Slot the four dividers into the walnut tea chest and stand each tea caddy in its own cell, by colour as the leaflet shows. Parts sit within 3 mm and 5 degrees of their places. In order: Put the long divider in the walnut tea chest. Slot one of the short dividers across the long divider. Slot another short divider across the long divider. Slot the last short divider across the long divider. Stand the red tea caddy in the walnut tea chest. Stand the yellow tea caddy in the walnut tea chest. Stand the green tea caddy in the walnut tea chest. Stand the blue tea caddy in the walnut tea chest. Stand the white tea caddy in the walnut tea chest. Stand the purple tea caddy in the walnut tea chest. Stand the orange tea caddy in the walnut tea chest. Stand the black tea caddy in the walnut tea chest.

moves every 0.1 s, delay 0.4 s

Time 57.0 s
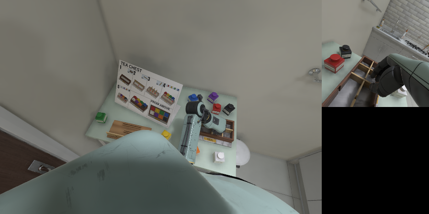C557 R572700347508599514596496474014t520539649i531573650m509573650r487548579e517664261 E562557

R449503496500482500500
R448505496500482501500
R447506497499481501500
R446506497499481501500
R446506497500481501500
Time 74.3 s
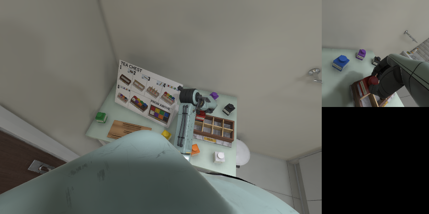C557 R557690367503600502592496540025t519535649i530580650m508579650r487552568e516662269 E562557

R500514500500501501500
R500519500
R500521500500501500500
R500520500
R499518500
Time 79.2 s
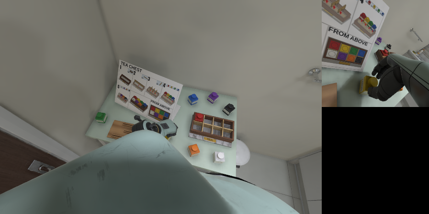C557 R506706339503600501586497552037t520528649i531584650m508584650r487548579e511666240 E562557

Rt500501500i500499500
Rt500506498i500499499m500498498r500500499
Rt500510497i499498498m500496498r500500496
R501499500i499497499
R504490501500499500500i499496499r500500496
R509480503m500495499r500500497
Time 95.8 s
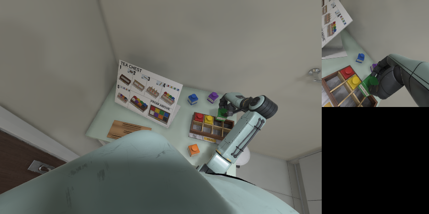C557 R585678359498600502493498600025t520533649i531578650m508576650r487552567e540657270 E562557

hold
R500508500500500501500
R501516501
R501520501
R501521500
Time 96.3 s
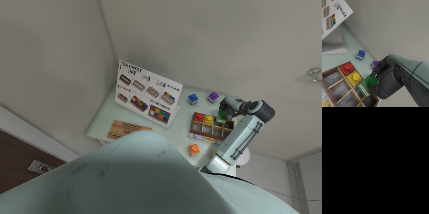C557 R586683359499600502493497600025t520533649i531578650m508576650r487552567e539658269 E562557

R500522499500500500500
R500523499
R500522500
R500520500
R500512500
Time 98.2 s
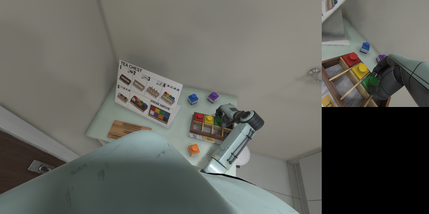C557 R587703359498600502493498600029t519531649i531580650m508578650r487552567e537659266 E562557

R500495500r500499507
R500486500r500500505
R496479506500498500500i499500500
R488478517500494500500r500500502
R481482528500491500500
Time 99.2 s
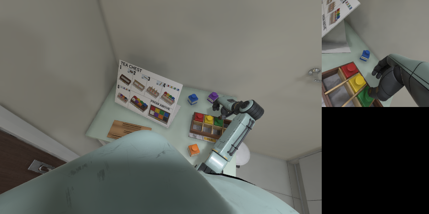C557 R581693368498600502483498599040t519526649i530585650m509585650r487549579e539657272 E562557

R471506542501487500500
R471507542501487500500
R474507538502488500500
R479508531502490500500
R486507520501494500500
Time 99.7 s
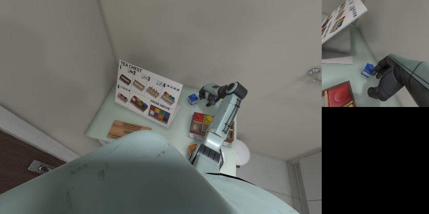C557 R565695390498600502460498592040t519526649i530585650m509585650r487549579e540649288 E562557

R494505509
R500503502
R501502499501500500500
hold
hold
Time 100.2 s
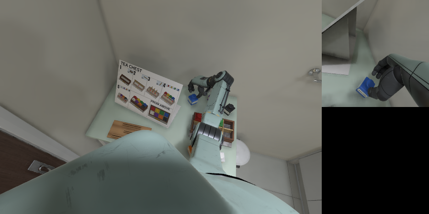C557 R554699406498600502445497583040t519527649i530585650m509585650r487549579e541637304 E562557

hold
R500506500
R500512500
R500515500
R501514501t500503500i500497500m500497500
R501509500500499500500t500506500i500494500m500494500
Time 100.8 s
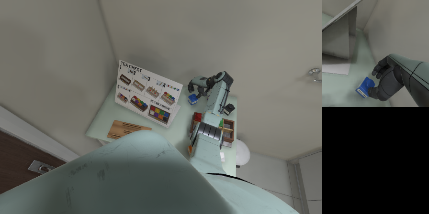C557 R554700407498600503445497583040t519527649i530585650m509585650r487549579e541636305 E562557

R501503500t500506500i500494500m500494500
R500501500t500506500i500494500m500493500
Rt500505500i500494500m500493500
Rt500503499i500498499m500498499
Rt501507498i500498499m499498498r500500499
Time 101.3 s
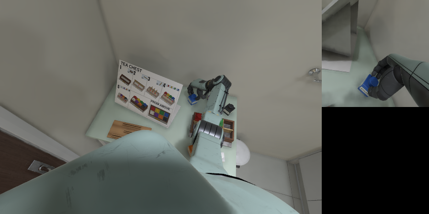C557 R554706407498600502444497583034t519529649i530582650m509582651r487549579e542635306 E562557

Rt501511497i499496498m499496497r500500496
Rt501511497
R500498499t501511497i499494498m500495498r500500496
R502490497500501500500r500500497
R506481494500503500500r500500497
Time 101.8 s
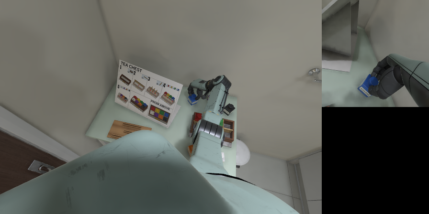C557 R554706407498600503444497583027t519532649i531578650m508578650r487549579e542635306 E562557

R513476487500506500500r500501497
R518477479500508500500
R518481479500508500500i499494499r500501497
R514487483500507500500
R508494491r500501497
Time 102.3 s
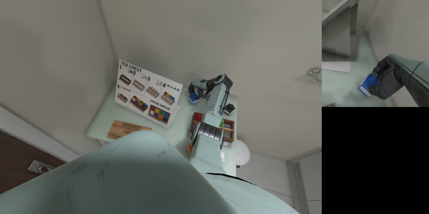C557 R555702405498600503446497584025t519533648i531578650m508577650r487549573e541637303 E562557

hold
hold
hold
R504492495500502500500
R509486490500504500500
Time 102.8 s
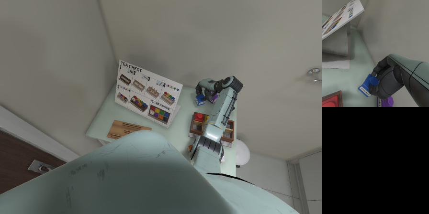C557 R563694397498600504457496590025t519533648i531578650m508577650r487550569e541645294 E562557

R515485483500506501500
R519487478499509501500
R523489474499511501500
R525490471500511501500
R528490468500512501500
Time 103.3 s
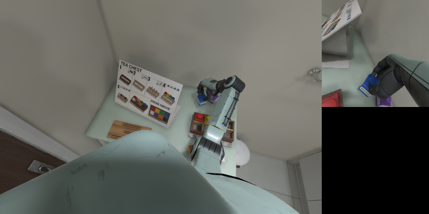C557 R565691395499600504459496591025t519533648i531578650m508577650r487551568e541646292 E562557

R530491467499514500500
R531492465499514501500
R532492464499514501500
R533494463499515501500
R531497465499514501500
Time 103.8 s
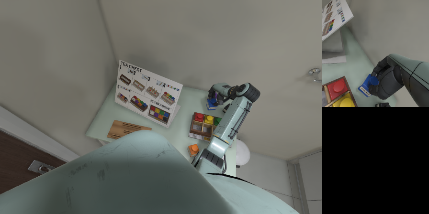C557 R578685380497600504478495598025t519533648i531578650m508577650r487551568e542651282 E562557

R525502472499511500500
R518506480499508500500
R510506490
R503504497
hold
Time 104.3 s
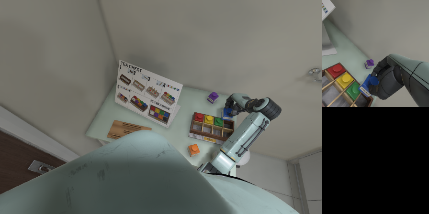C557 R595681361497600504506496600025t519533648i531578650m508577650r487551568e544656271 E562557

hold
R500500500500501500500
hold
hold
R499508500
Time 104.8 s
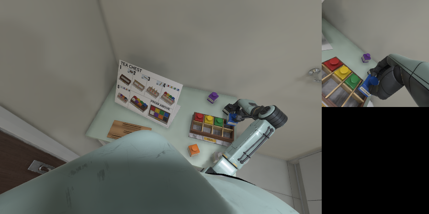C557 R600683355497600504513497599025t519533648i531578650m508577650r487551568e543657268 E562557

R500516500
R500520499
R500520499501500500500t500510498i499493498m500496499r500501500
R500521500
R500522500
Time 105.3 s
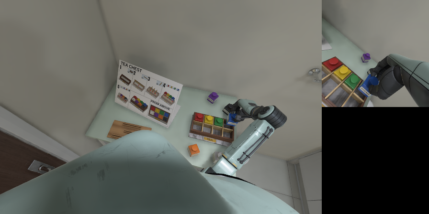C557 R600686355497600504514497599025t519533648i531578650m508577650r487551568e543657267 E562557

R500522500
R500520499
R500512499
R500505500
hold
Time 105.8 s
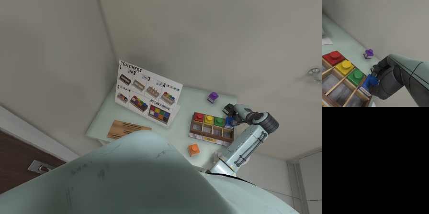C557 R600697355496600504514496599025t519533649i530578650m508577650r487552568e541658266 E562557

hold
hold
R500500500t501506499i500497499m500498499
R500501500t500499500i500499500m500499500
Ri500501500m500501500
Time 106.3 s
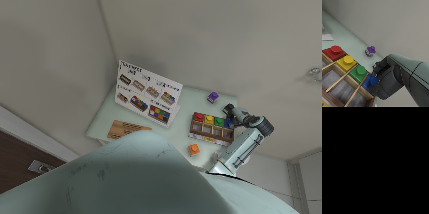C557 R600703355497600505514496599025t518533649i530578650m508577650r487552568e540659265 E562557

Rm500501500
Rt500499500i500501500m500502500
Ri500501500
Rt500495500i500505500m500505500r500500501
Ri500506500m500506500r500498505
Rt501497500i500504500r500497508
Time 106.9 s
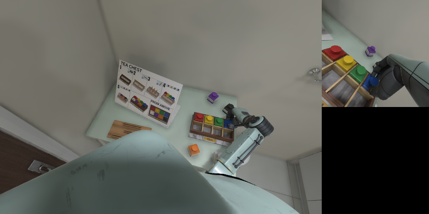C557 R600703355497600505514496599029t518531649i531579650m508579650r487552568e540659265 E562557

R500498500r500497508
R500491500r500499506
R499483497
R494479487500497500500r500500502
R488481475500493500500
R484487467500491499500r500500501
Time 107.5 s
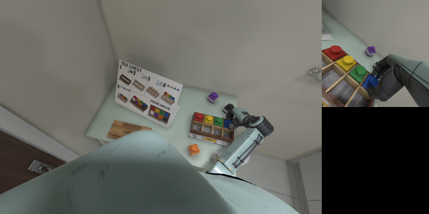C557 R600703355497600505514496599039t519527649i531585650m508585650r487548576e540659265 E562557

R482493462499490499500
R480496459499489500500
R480498458499489500500
R479500457499489500500
R479502456499488500500
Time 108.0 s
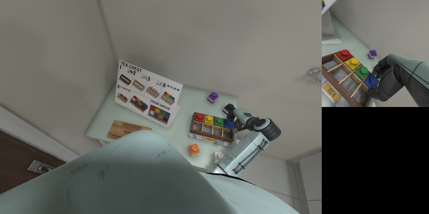C557 R596693346498600505505495600039t519527649i531585650m508586650r487548579e537661260 E562557

R479506456499488500500
R480510459499489500500
R485514470499492500500
R491517481499495500500
R496513491
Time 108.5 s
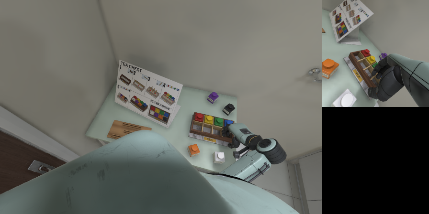C557 R585692323499600504485495599039t519527649i531585650m508585650r487548580e527665248 E562557

R499507498
R500502500
hold
hold
hold
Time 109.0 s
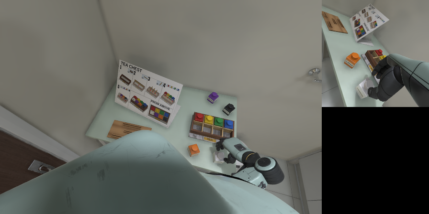C557 R579699309499600504472496596039t519527649i531585650m508586650r487548580e518666242 E562557

R500506501
R500513501500499500500
R499516500
R500514500t500502500i500498500m500498500
R500509500t500505500i500495500m500494500
Rt500505500i500495500
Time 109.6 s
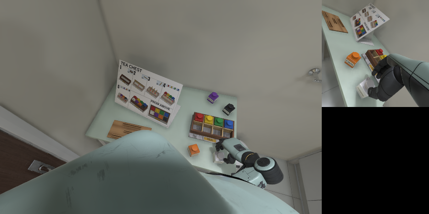C557 R579700309499600504472496596039t519527649i531585650m508586650r487548580e518666242 E562557

R500501500t500505500i500495500m500494500
Rt500504500i500495500m500494500
Rt500499500i500495500m500494500
Rt500503499i500499499m500498499
Rt501508498i499498499m500498498r500500498
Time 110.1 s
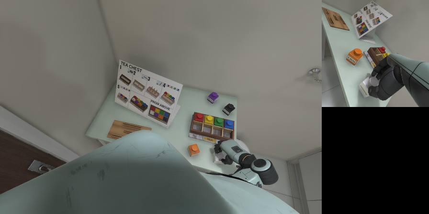C557 R579706309499600504472496596030t519531649i531580650m508580650r487548580e517666242 E562557

Rt501513497i499497499m500497498r500500496
R499499500m500496498
R498491502500502500500i499495499m500495498r500500496
R498484505500505500500r500500497
R496481508500509500500r500500497
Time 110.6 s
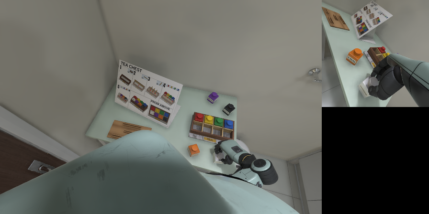C557 R579706309499600504472496596027t519532649i531578650m508577650r487548579e517666242 E562557

R493482512500513500500r500501497
R492485514500515500500
R493488513500515500500r500501497
R494492510500512500500
R496495507501507500500r500501497
